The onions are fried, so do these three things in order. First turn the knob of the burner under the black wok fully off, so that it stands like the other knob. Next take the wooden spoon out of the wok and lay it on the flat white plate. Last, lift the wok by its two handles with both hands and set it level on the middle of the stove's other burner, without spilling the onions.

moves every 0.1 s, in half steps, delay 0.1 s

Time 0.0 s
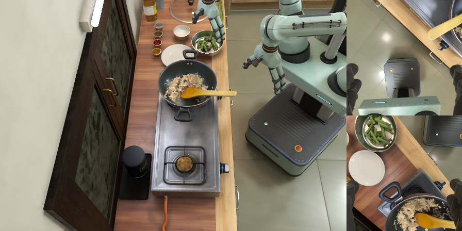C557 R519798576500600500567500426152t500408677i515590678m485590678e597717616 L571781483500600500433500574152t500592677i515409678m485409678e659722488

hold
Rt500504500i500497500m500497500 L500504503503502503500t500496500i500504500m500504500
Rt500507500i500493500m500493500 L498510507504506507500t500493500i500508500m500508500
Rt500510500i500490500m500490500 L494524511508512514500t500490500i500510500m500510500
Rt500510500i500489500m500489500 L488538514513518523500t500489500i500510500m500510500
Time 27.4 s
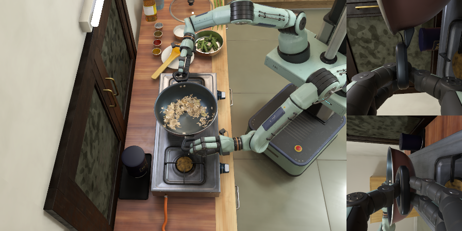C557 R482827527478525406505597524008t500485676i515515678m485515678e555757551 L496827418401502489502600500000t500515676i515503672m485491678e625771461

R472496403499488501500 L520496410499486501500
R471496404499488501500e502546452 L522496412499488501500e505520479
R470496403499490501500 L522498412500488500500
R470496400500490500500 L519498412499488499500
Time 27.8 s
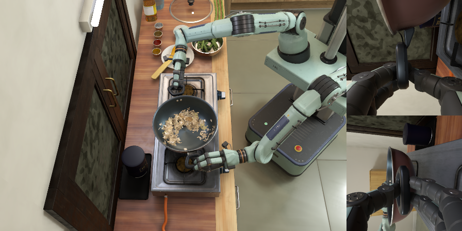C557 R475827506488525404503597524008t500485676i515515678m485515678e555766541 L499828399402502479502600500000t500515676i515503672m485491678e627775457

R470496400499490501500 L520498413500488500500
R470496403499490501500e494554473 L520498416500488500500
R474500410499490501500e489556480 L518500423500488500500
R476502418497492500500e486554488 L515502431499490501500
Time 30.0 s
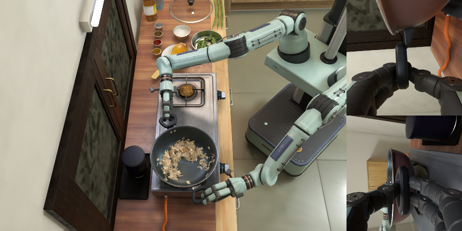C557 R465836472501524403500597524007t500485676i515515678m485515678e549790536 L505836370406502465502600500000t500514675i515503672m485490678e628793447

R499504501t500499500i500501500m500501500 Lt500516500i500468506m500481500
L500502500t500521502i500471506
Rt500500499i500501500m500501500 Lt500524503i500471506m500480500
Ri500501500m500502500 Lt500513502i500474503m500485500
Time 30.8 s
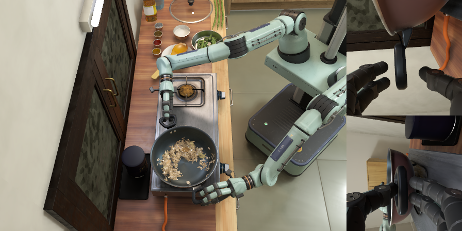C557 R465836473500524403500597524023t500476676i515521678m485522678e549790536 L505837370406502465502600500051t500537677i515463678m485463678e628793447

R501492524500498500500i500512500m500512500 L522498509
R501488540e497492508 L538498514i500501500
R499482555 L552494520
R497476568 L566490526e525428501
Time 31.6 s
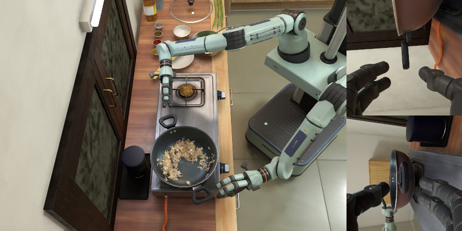C557 R465829495500524403499597524050t500463676i515535678m485535678e546781544 L526834378407502464502600500050t500537676i515464678m485464678e637770447

R499490525 L525494509
hold
L503500500
hold
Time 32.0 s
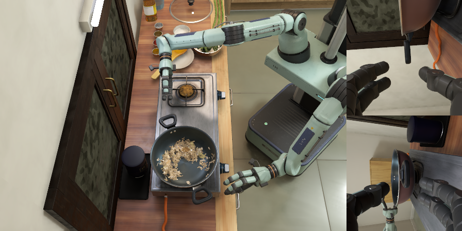C557 R465827499501524403499597524050t500463676i515535678m485535678e545780546 L531833380406502465502600500050t500537676i515464678m485464678e639767447

hold
L500500500
hold
L500502500
L499502499
hold
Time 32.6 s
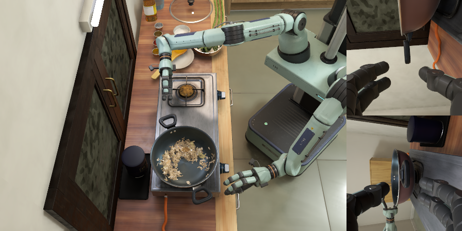C557 R465827499501524403499597524050t500463676i515535678m485535678e545780546 L531833379406502465502600500050t500537676i515464678m485464678e639767446

hold
L501500501
hold
hold
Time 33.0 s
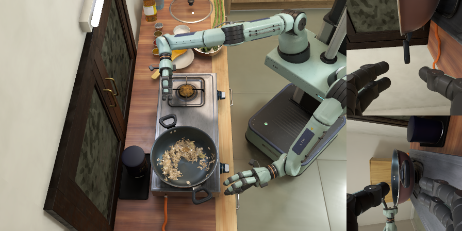C557 R465827499501524403499597524050t500463676i515535678m485535678e545780546 L531834379406502465502600500050t500537676i515464678m485464678e639767446

hold
hold
hold
hold
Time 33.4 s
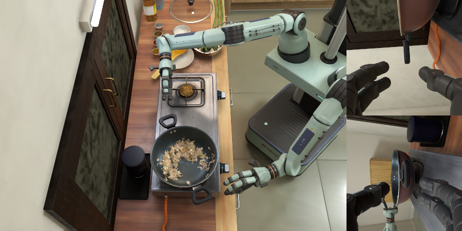C557 R465827499501524403499597524050t500463676i515535678m485535678e545780546 L531834379406502465502600500050t500537676i515464678m485464678e639767446

done
